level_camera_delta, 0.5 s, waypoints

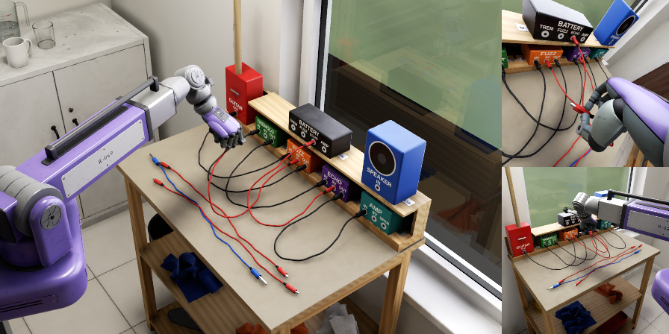R -68 1052 1472, -4 100 6, 90 6 -43, 0, tips 17 38 104, 19 56 103, 7 33 70, -8 29 64, -17 31 56. Base. Camera 2053, 0 61 80, 100 0 0

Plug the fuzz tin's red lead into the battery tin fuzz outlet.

R599497488500545502501t505525480i505480483m500500500r500500499l501500501 B500500500
